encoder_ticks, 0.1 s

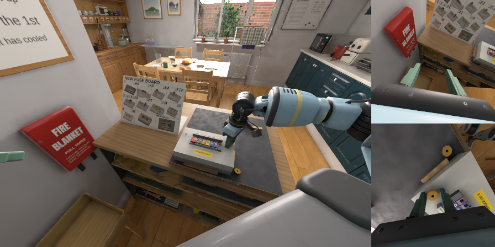R joints 114 65 -103 110 -91 81 -160, 446 -349 96, 0 0 -100, -42 91 0, 34. L joints 115 81 -74 130 -93 69 27, 453 307 300, 61 -28 -74, -42 -91 0, 62. Torso joints 465. Base. Head -20 40. Camera 156 -28 533, 72 -26 -64, -33 -94 0
3340,2789,880,3298,1013,2973,225,34,3359,2969,1208,3527,989,2829,2360,62,465,0,0,2048,1826,2502

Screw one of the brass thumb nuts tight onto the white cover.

3337,2789,883,3298,1013,2974,157,34,3359,2969,1208,3527,989,2829,2360,62,465,0,0,2048,1827,2502
